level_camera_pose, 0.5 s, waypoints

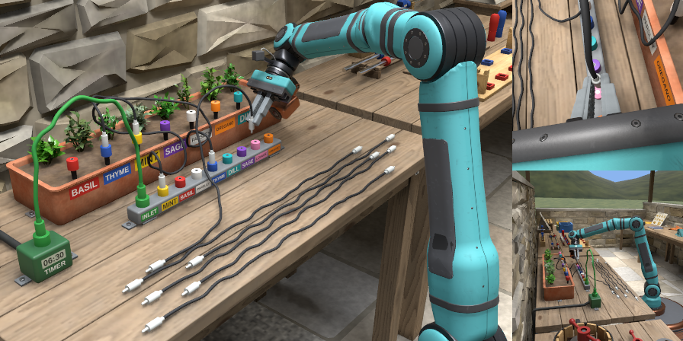R -1 616 1464, -45 70 -55, -78 0 63, 10. Camera 1527, 0 46 89, 100 -1 0
R500654616455570445422500563010

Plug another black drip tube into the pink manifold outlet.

R500655616455570445422500563000
